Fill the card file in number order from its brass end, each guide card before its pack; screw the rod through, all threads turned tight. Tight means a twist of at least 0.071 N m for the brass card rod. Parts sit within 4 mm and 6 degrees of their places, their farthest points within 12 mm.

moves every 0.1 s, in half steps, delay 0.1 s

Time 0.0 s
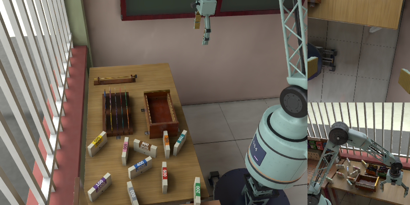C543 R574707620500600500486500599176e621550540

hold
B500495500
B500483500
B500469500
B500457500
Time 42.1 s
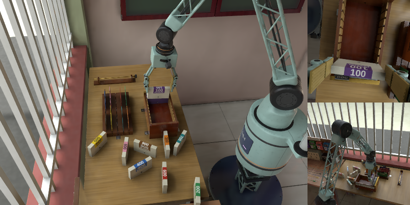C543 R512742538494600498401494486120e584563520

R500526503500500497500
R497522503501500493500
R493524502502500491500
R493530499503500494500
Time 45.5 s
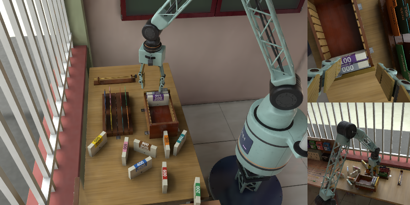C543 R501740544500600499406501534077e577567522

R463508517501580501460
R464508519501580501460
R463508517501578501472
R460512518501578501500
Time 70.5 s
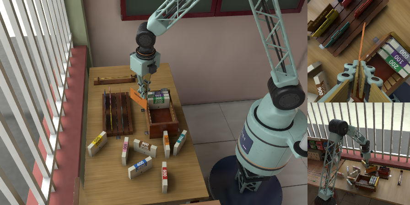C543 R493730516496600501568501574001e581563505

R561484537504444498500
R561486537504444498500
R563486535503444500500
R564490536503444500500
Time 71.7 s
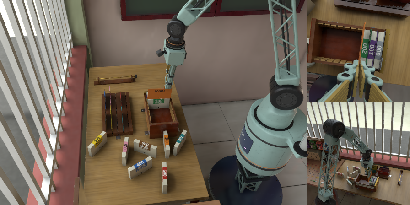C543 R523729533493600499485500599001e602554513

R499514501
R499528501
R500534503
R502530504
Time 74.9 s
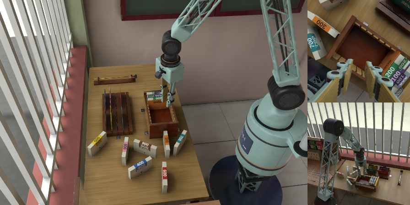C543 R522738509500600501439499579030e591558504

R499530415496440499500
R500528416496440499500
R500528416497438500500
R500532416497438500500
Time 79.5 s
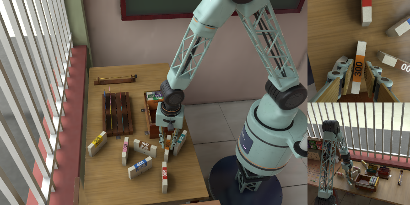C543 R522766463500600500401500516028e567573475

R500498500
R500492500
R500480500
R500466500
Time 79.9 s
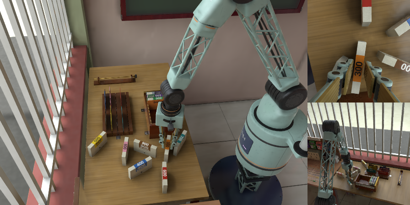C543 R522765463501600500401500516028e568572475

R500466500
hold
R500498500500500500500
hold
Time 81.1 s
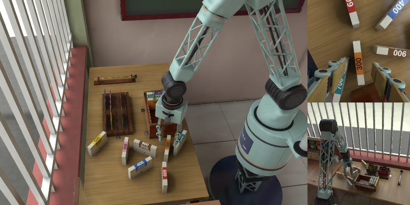C543 R523755463500600500411500545070e577566477

R506490500500560500540
R504496498499560499539
R504506498499558499500
R503512500500558500500
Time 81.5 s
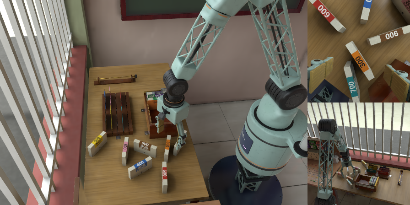C543 R524753463500600500440500580127e579565477

R500514500500558500500
R499514499500558500500
R500516500500558500500
R500516500500554500500
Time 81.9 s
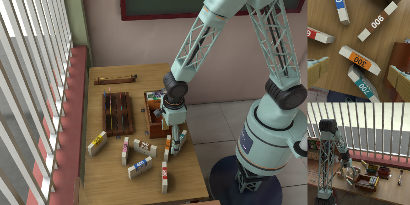C543 R524756463500600500481500598137e577566477

R500518500500542500500
R500520500500528500500
R500514500500514500500
hold
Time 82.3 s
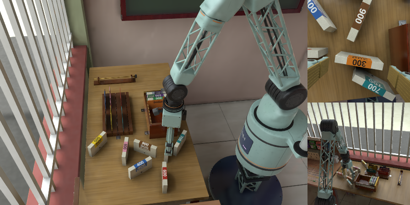C543 R524760463500600500514500599137e573569476

hold
hold
R501512499
R501524499
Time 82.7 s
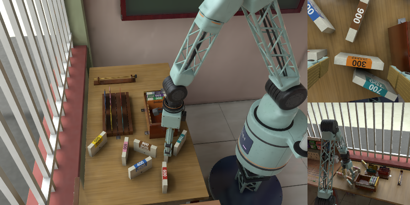C543 R524761463500600500516500599137e573569475

R500530500
R501524501
R501514501
hold
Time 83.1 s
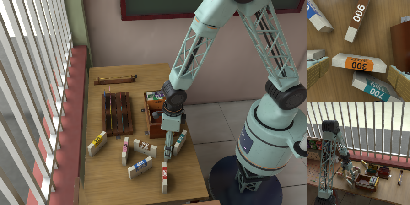C543 R524766463500600500516500599137e568572474

hold
hold
R499500499500500500480
hold
R500500500
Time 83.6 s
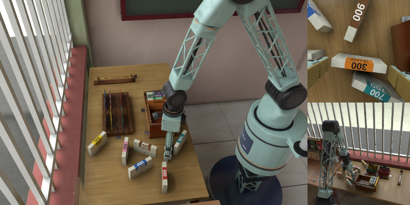C543 R524767463500600500516500599137e567573474

hold
hold
hold
R500490500
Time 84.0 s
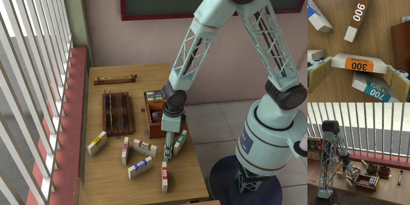C543 R524767463500600500516500599120e567573474

R500472500
R500446500
R500422500
R500406503
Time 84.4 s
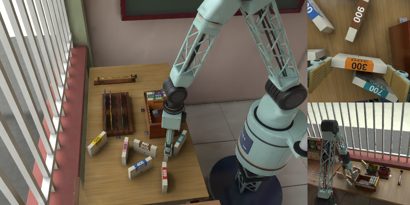C543 R524761463500600500516500599120e573569475

R499396510
R496402526499514499500
R491418549499534499500
R485446570499550499500
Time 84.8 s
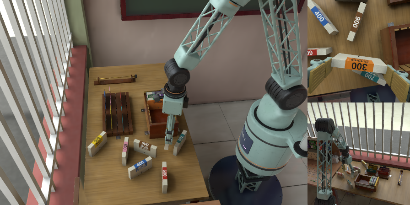C543 R524739466499600500520501598120e591558482

R485474586499556499500
R483496593499558501500
R484506596500558503500
R485508597503558503500
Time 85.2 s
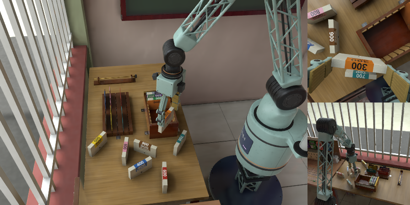C543 R521732483499600496557504582120e596555492

R485508597504558501500
R484508596503558503500
R484510596503558503500
R485512594503554503500
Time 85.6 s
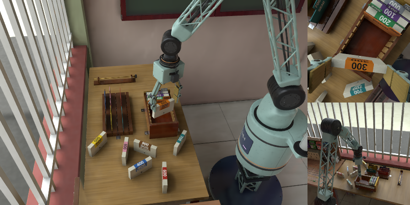C543 R518733504496600496586506550120e594556502

R485512589503548503500
R487516574504536501500
R491520551504520501500
R494516527
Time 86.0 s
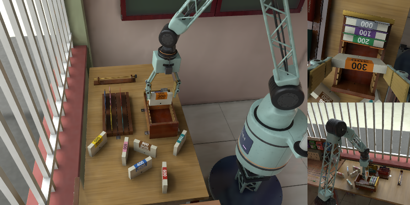C543 R514736522494600496598507517120e591558511

R499506510504502501500
hold
hold
hold
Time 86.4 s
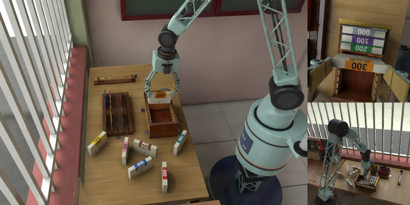C543 R514738526493600498599507514120e589559512

R499516504
R499530507
R502534507
R506528505503500500500
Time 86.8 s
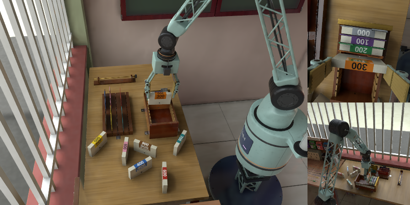C543 R514741526493600498599507514120e586561513

R500524503503500497500
R496524502502500491500
R493526502502500491500
R494528500501500493500
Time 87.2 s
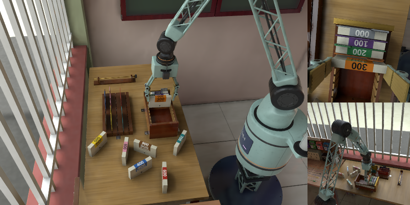C543 R513748527498600500599502514120e578565514

R496530499
R497528500
R500522500
R500512500
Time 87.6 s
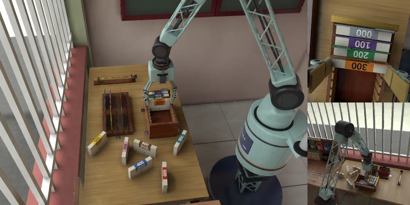C543 R513754527500600500599500514120e572569515

R500506500
hold
hold
R500500500500500500511
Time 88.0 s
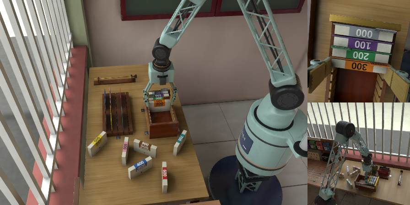C543 R513755527500600500599500514120e572569515

hold
hold
hold
hold
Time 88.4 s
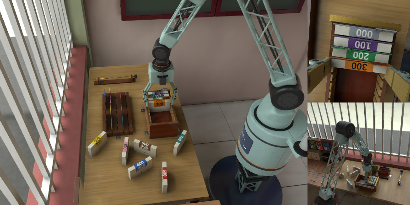C543 R513755527500600500599500514131e572569515

hold
hold
R500496500
R500486500
R500454500
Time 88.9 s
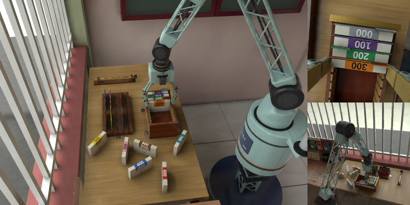C543 R513755527500600500599500514132e572569515

R500430500
R500446500
hold
R500502500
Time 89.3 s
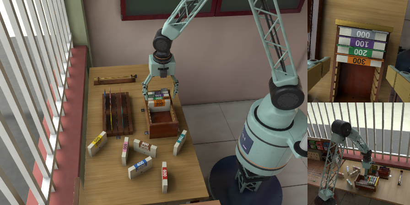C543 R513744527499600500599501514131e580564513

hold
hold
hold
R489486503500500500460
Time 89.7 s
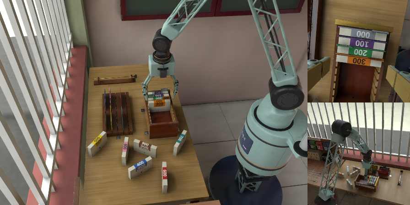C543 R513744527500600500599500514131e580564513

R475474507500500500460
R450474514500500500460
R426484519
R406494523500500500460
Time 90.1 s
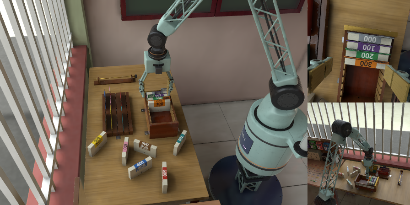C543 R505739529500600500599500514114e580564514

R402502525500500500460
R395510527501500501460
R391514528500500503460
R391514528502500504460
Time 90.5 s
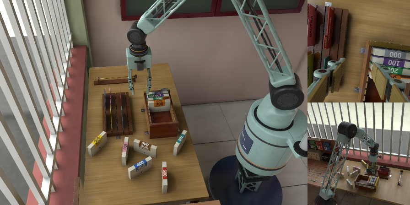C543 R483740535502600500599498514057e567572517

R391514528502500504464
R391514525
R391516528
R395516527
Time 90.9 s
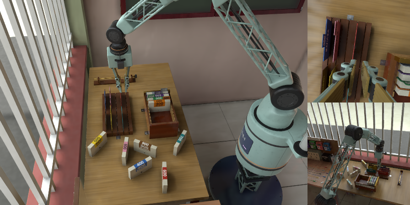C543 R459743541503600499599497514014e551585521

R401520526
R411528524
R425534521
R451536512
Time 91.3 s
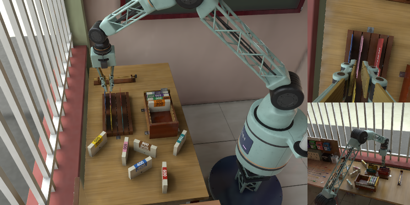C543 R437748547503600499599497514014e535604525

R476534505
R493520502
R497508500
R500500500
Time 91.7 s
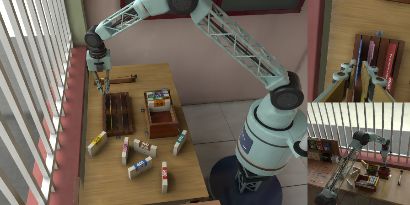C543 R434753548501600500599499514014e532608526

hold
hold
hold
R500512500
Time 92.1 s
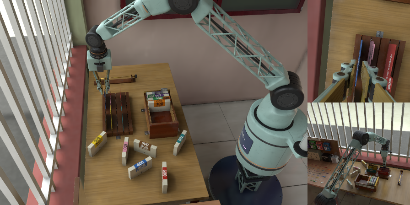C543 R434753548500600500599500514014e532607526

R501522499
R500528500
R500524500
R500514500
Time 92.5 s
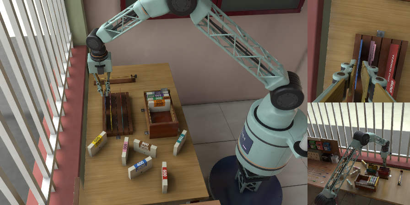C543 R434757548500600500599500514014e531609526

hold
R500498500
hold
R500500500500500500486
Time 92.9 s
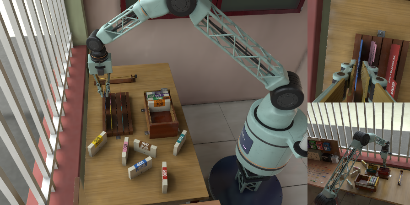C543 R434759548500600500599500514014e530609526

R500500500
hold
hold
hold
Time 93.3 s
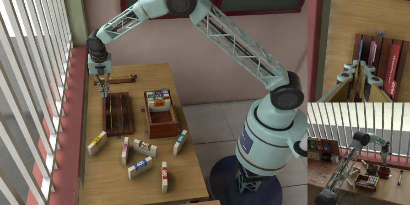C543 R434759548500600500599500514001e530609526

hold
R500498500
R500480500
R500456500
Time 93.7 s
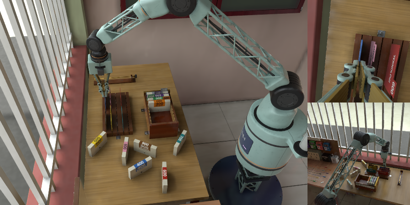C543 R434757548500600500599500514001e531609526

R500424500
R500404500
R507392498
R518396495499496499500
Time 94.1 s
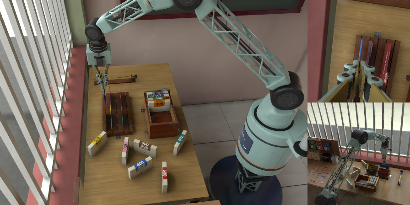C543 R434740548500600500599500514001e536602525

R549418488501476499500
R580446478501456499500
R598474472501446499500
R603488472503440497500
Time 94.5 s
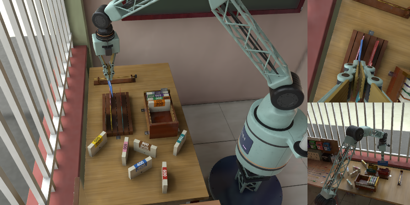C543 R447725544498600501593502536001e549588521

R605496471503438497500
R605494471503438497500
R605492473501438496500
R603494472501438496500
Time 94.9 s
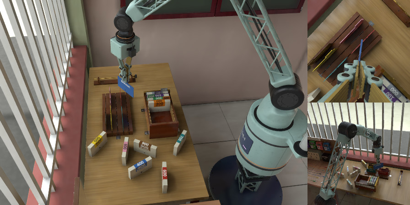C543 R470723538495600503567501574001e566573516

R605496471500438497500
R605494471500438497500
R603496472500438497500
R602500474500438497500
